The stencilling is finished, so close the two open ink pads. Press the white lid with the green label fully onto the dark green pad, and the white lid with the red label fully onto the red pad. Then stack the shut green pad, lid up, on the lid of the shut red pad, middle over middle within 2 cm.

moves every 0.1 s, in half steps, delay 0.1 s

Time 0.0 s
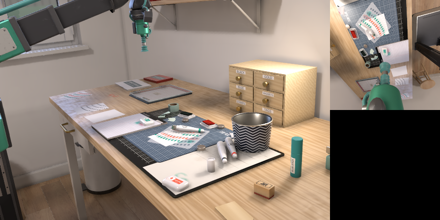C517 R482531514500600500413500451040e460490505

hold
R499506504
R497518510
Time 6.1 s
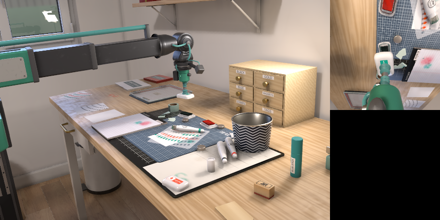C517 R513579548500600500433500426000e491531537

R500544500
R498558498
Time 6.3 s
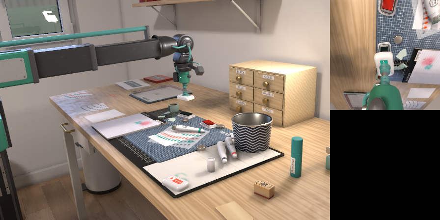C517 R513581548500600500433500426000e491533537

R498558498
R500552500
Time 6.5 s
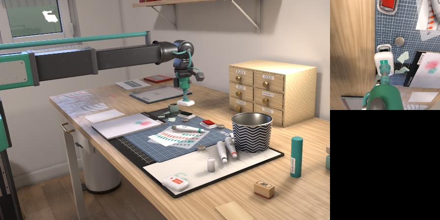C517 R513587548500600500433500426000e491538537

R500536500
R500526500
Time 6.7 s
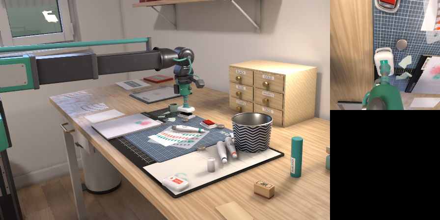C517 R513593548500600500433500426000e491543537

R500520500
R500516500
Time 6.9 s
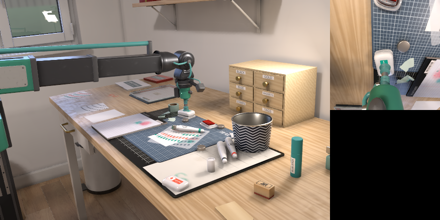C517 R513596548500600500433500426000e491546537

R500516500
R500520500
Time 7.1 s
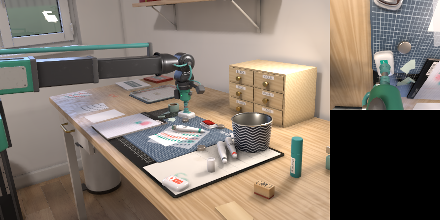C517 R513597548500600500433500426000e491547537

R500524500
R500528500
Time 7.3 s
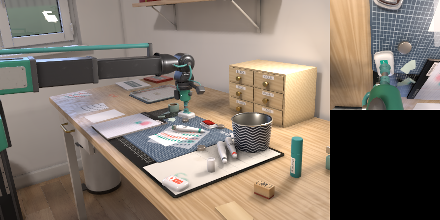C517 R513597548500600500433500426000e491547537

hold
R500522500
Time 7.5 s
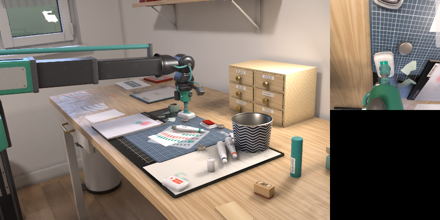C517 R513598548500600500433500426000e491548537

hold
hold
R500514500500500500530
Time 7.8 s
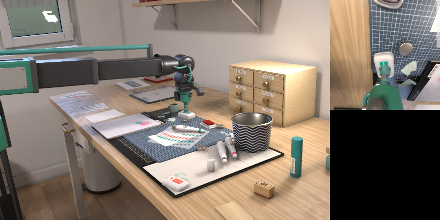C517 R513598548500600500433500426000e491548537

R500508500
R500502500
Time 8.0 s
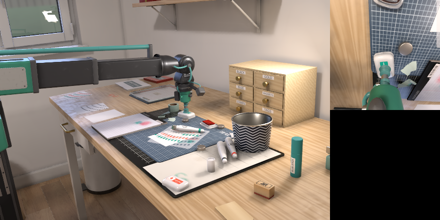C517 R513598548500600501433501426000e491548537

R500494500
R500484500
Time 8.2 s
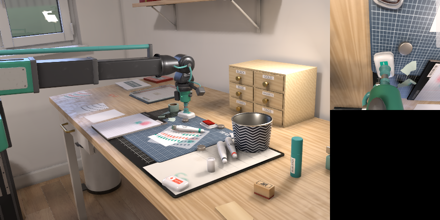C517 R513598548500600501433500426040e491548537

R500474498
R499452492
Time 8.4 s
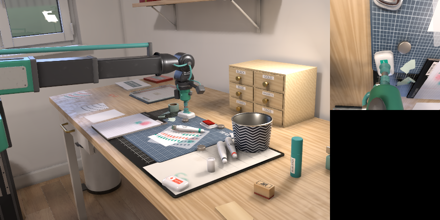C517 R513596548500600500433500426040e491546537

R497430479
R492430451
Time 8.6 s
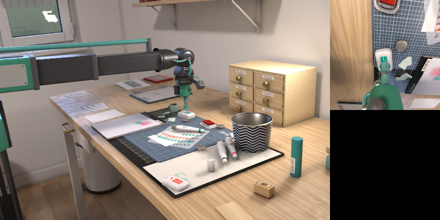C517 R513591547500600500433500426040e491543536

R490442420
R487464397
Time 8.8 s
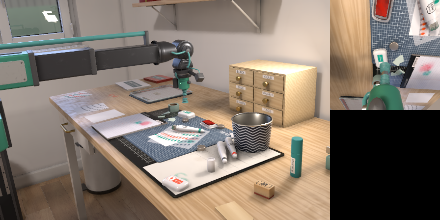C517 R512583541500600500433500426040e490536533

R486480389
R487490387
